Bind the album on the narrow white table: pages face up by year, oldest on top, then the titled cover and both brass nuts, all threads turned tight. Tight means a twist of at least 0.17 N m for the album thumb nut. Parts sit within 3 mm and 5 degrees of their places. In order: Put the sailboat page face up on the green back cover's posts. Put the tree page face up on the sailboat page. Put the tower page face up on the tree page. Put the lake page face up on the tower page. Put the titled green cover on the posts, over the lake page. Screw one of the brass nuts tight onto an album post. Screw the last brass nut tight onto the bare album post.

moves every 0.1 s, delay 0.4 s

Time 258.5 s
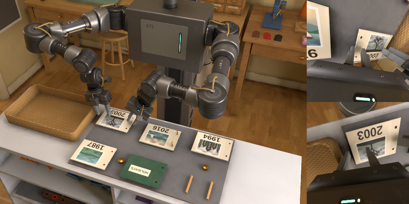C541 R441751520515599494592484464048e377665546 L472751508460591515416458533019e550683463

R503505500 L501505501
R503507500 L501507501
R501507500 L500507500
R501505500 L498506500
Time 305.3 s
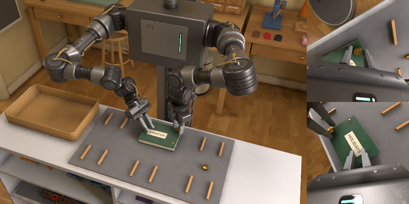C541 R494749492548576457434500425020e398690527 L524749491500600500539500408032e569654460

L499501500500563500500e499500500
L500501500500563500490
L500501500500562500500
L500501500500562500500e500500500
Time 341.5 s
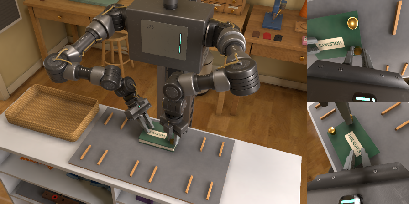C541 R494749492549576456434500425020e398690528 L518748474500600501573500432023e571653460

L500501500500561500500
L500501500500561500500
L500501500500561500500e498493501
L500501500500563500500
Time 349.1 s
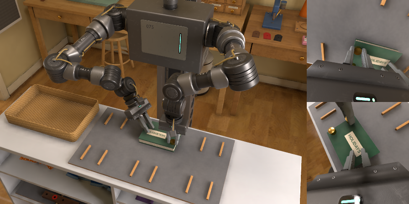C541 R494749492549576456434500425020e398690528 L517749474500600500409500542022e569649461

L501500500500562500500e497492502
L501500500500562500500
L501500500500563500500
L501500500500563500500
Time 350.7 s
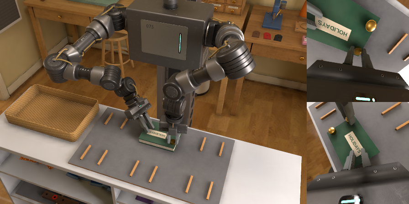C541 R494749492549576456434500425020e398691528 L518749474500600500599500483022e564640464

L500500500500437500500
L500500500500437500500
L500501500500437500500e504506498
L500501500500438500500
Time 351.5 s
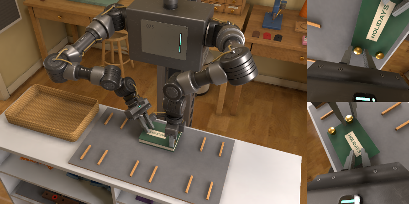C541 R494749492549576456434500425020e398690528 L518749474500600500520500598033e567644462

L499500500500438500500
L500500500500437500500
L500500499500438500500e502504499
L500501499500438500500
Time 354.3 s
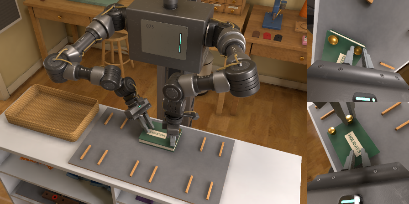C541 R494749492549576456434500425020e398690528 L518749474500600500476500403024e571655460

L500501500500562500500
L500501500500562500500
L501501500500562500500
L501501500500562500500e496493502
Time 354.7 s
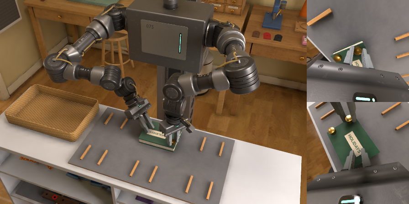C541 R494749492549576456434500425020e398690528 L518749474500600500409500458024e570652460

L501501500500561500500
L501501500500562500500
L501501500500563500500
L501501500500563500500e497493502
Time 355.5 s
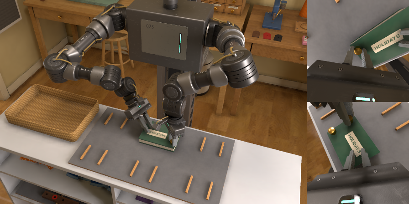C541 R494749492549576456434500425020e398691528 L517749474500600500475500597024e568647462

L501501499500562500500
L501501499500562500500
L501501499500563500500
L501501499500559500500e495492503
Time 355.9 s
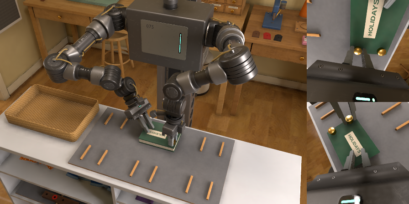C541 R494749492549576456434500425020e398690528 L517749474500600500559500581024e566644463

L501501499500538500500
hold
L500501499500503500500
hold
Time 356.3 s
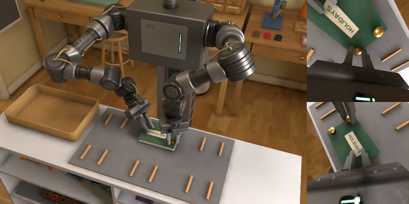C541 R494749492549576456434500425020e398691528 L518749474500600501600500506024e565642463

hold
L500501499500475500510
L500501499500450500509
L500501499499437500500
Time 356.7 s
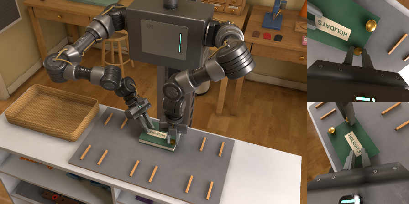C541 R494749492549576456434500425020e398691528 L518749474500600501599500483024e564640464

L500501499500437500500e503505498
L500500500500438500500
L500499500500437500500
L500500500500437500500
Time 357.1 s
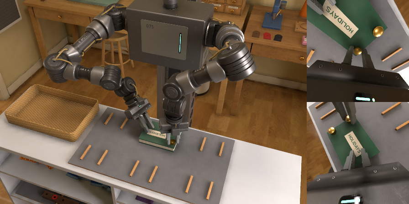C541 R494749492549576456434500425020e398691528 L518749474500600500597500526032e565641464

L500500499500438500500
L500501499500438500500e502505499
L500500500500438500500
L499500500500438500500
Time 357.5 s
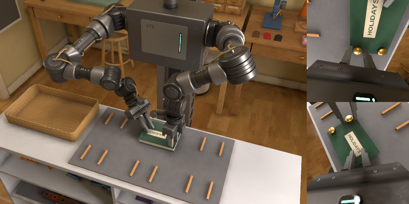C541 R494749492549576456434500425020e398690528 L518749474500600500540500592033e566644463

L499500500500437500500
L500501499500437500500e501505499
L500501499500438499500
L500500500500439500500
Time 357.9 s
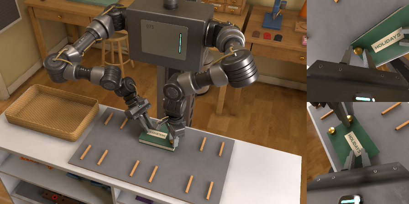C541 R494749492549576456434500425020e398690528 L518749474500600500456500590033e568646462

L500500500500438500500
L500500499500437500500e501507499
L500501499500438500500
L499500500500437500500
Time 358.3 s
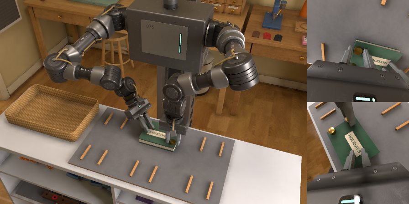C541 R494749492549576456434500425020e398690528 L518749474500600500403500523033e569649461

L500501500500438500500e501505499
L500500500500438500500
L500500500500438500500
L500500500501437500500e503507499
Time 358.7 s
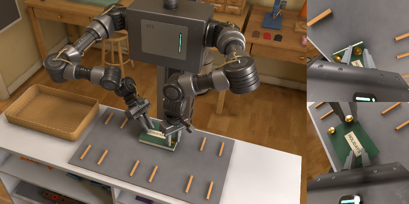C541 R494749492549576456434500425020e398690528 L518749474500600500421500439033e570652460

L500501499501437500500
L500501499500439500500e500504500
L500500499500442500500
L499500500500462500500
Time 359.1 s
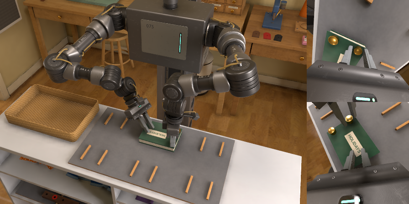C541 R494749492549576456434500425020e398690528 L518749474500600500497500400033e571655460

hold
hold
L500500499
hold
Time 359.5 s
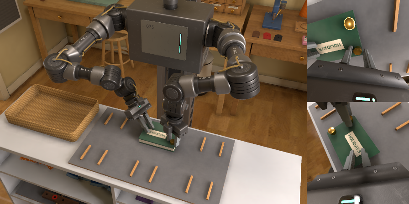C541 R494749492549576456434500425020e398690528 L518749474500600500572500431033e572657460

hold
L500501500500524500484
L500501500500549500500
L500500500500562500500e498492501
L500500499500562500500
L500500499500562500500
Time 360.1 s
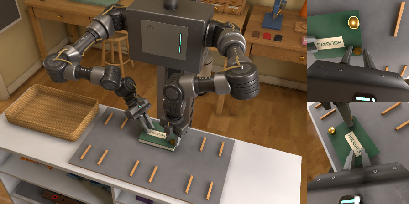C541 R494749492549576456434500425020e398690528 L518749474500600500576500434033e572657459

L500500500500563500500e498493501
L500500500500563500500
L500500500500562500490
L500500500500563500500e496491502
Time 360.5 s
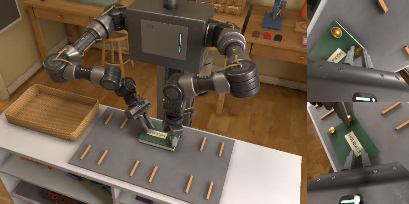C541 R494749492549576456434500425020e398690528 L518749474500600500510500400023e571655460

L500500500500563500500
L500500500500562500500
L500500500500563500500
L500500500500562500500
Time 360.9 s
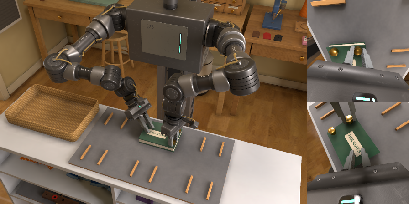C541 R494749492549576456434500425020e398690528 L518749474500600500429500429023e570653460

L500500500500562500500e496492502
L501500500500562500500
L501500500500563500500
L501500500500563500500e498493502
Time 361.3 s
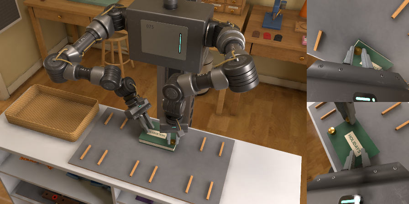C541 R494749492549576457434500425020e398690528 L518749474500600500401500510022e569650461

L501500500500562500500
L501500500501562500500
L501500500501562500500e497492502
L501500499500563500500
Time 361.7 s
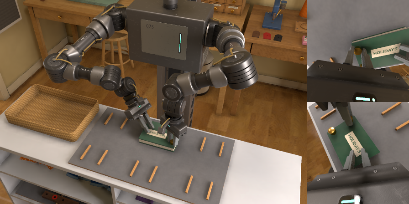C541 R494749492549576456434500425020e398690528 L517749474500600500444500583022e568648461

L501500499500562500500
L501500499500562500500
L501500499500562500500e496492503
L501500499500562500500
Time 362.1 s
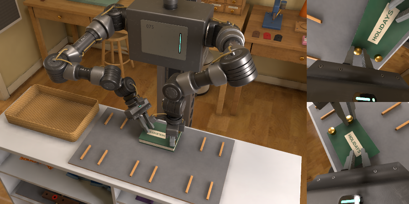C541 R494749492549576456434500425020e398690528 L517750474500600500529500596022e566645462

L501500499500559500500
L500500499500538500500
L500500499500515500500
hold
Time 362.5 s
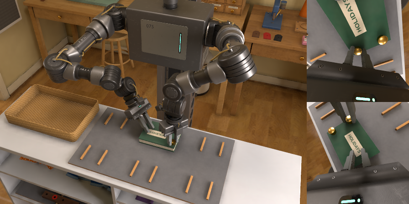C541 R494749492549576456434500425020e398691528 L518750474500600500592500539022e565642463

hold
L500500499500476500511
L500500499500451500500e502503499
L500500499500438500500
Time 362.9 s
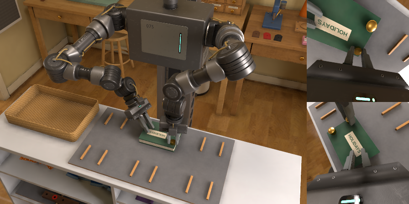C541 R494749492549576456434500425020e398691528 L518750474500600500599500484022e564641464

L500500500500438500500
L500500500500438500500
L500500500500438500500e504505498
L500500500500438500500
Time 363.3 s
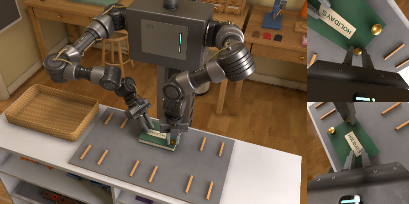C541 R494749492549576456434500425020e398690528 L518750474500600500599500516032e564642463

L500501500500437500500
L500501499500437500500e503506498
L500500499500438500500
L500500499500437500500
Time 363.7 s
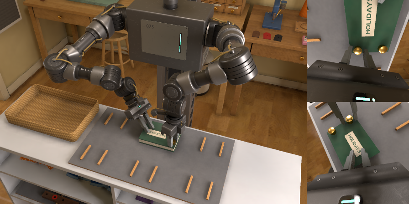C541 R494749492549576456434500425020e398690528 L518749474500600500551500586033e566644462

L500501500500437500500
L499501500500438500500e501505499
L499500500500439500500
L500500500500438500500
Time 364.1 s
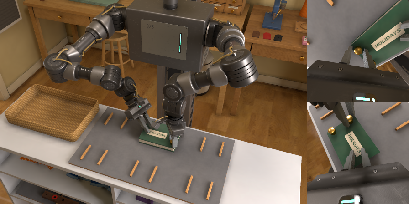C541 R494749492549576456434500425020e398690528 L518749474500600500466500594033e568647462

L500500500500437500500
L500500499500438499500e500504499
L500500499500437500500
L500500500500437500500
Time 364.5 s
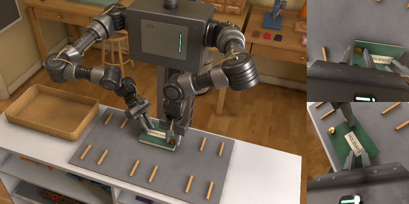C541 R494749492549576456434500425020e398690528 L518749474500600500406500534033e569649461

L500501500500437500500e501506499
L500501499500439500500
L499500499500438500500
L499500500501437500500
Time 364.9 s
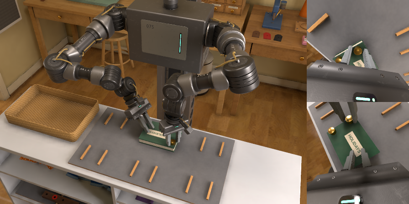C541 R494749492549576456434500425020e398690528 L518749474500600500414500449033e570652460

L500500500500438500500e502505499
L500501499500439500500
L500500499500442500500e501498500
L500500500500462500500
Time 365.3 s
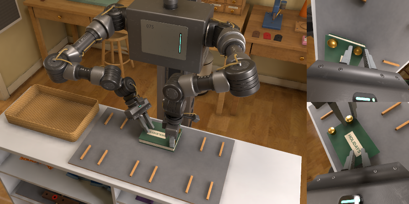C541 R494749492549576456434500425020e398690528 L518749474500600500485500401033e571655460

L500500500500484500500
hold
hold
L500500499500525500479
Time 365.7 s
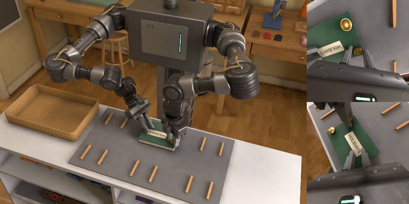C541 R494749492549576456434500425020e398690528 L518750474500600500565500424033e571657460

L500500499500549500500e498493501
L500500500500562500500
L500501500500563500500
L500501500500562500500e498494501
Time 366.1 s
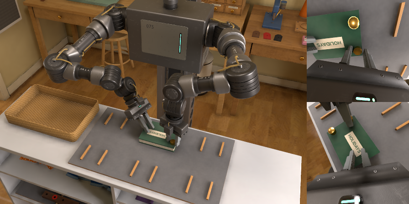C541 R494749492549576456434500425020e398690528 L518749474500600500575500434033e571656460

L500501500500563500500
L500501500500562500500
L500501500500562500500e496492502
L500501500500563500500
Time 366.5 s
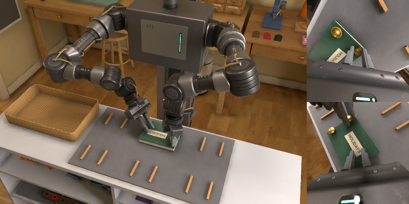C541 R494749492549576456434500425020e398691528 L518749474500600500509500400024e571654460

L500500500500563500500
L500501500500563500500
L500501500500562500500e495493502
L500501500500563500500
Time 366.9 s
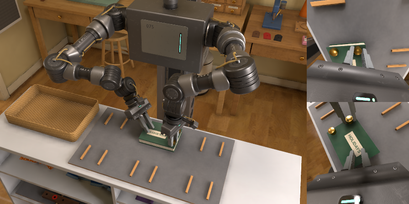C541 R494749492549576456434500425020e398690528 L518749474500600500429500430024e569651461

L500501500500562500500
L500501500500562500500
L501500500500562500500e497492502
L501500500500562500500
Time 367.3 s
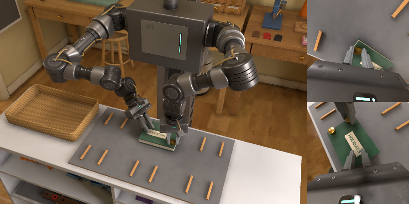C541 R494749492549576456434500425020e398690528 L518750474500600500401500511024e568649461

L501501500500562500500
L501501500500562500500e498493502
L501501500500563500500
L501500500500563500500
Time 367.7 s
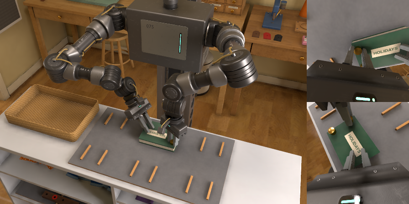C541 R494749492549576456434500425020e398690528 L518750474500600500445500584024e567646462

L500500499500563500500
L501500499500562500500e500502500
L500500499500562500500
L500501499500563500500
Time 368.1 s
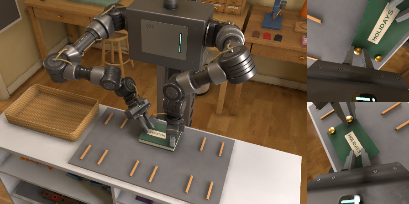C541 R494749492549576456434500425020e398691528 L518750474500600500530500596024e565643463

L500501499500559500500
L500500499500538500500
hold
hold
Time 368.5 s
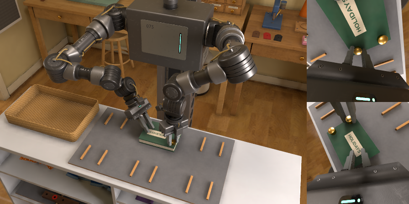C541 R494749492549576456434500425020e398691528 L518750474500600500593500538024e565643463

hold
L500500499500476500510
L500500499500451500500e502503499
L500500499500438500500
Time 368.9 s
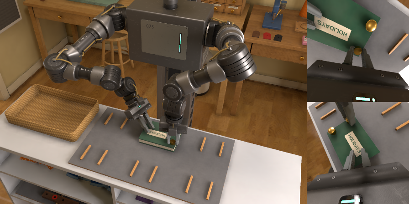C541 R494749492549576456434500425020e398691528 L518750474500600500599500483024e565642463

L500501499500438500500
L500501500500437500500
L500500500500438500500e501505499
L500500500500438500500
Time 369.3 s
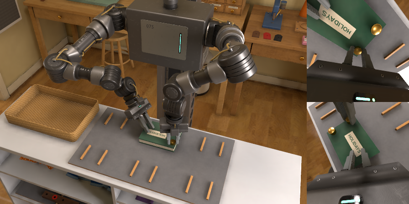C541 R494749492549576456434500425020e398691528 L518750474500600500599500515024e565643463

L500500500500438500500
L500501500500438500500
L500501499500437500500e501506499
L500500499500438500500
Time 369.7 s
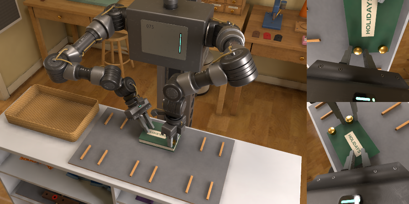C541 R494749492549576456434500425020e398690528 L518750474500600500551500586034e567645462

L499500500500438500500
L499500500500438500500
L500501500500438500500e501506499
L500500499500437500500
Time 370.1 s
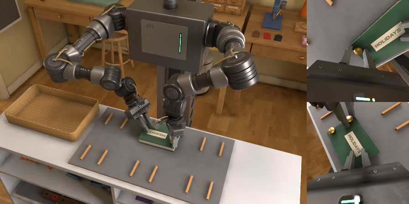C541 R494749492549576456434500425020e398690528 L518750474500600500466500594034e568648461

L500500500500438500500
L500500500500438500500e501505499
L500501500501438500500
L500501499501438500500
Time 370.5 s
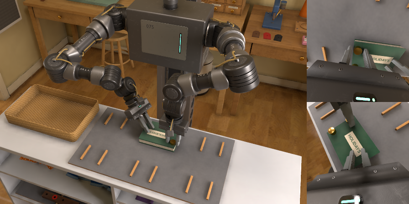C541 R494749492549576456434500425020e398690528 L518750474500600500406500533034e569651461

L500501499500437500500
L500500500500438499500e501503499
L500500500500438499500
L499500499500437500500e500499500
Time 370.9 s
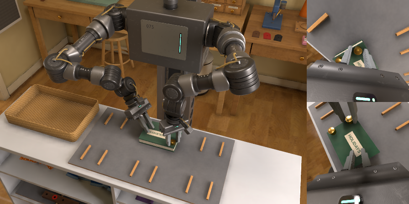C541 R494749492549576456434500425020e398690528 L518750474500600500414500449034e570653460

L499500499500437500500e498494501
L500500499500437500500
L500500500500441500500e500501500
L500501500500462500500
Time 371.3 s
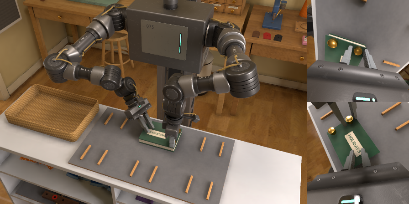C541 R494749492549576456434500425020e398690528 L518750474500600500485500401034e571656460

L500500500500485500500
hold
hold
L500500499500525500479
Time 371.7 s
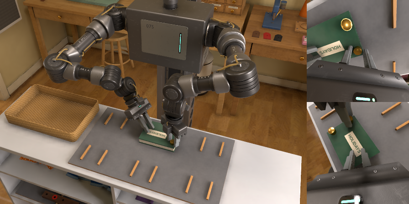C541 R494749492549576456434500425020e398691528 L518750474500600500566500425034e571655460

L500500499500549500500
L499501499500562500500e498492501
L500501499500562500500
L500501499500562500500
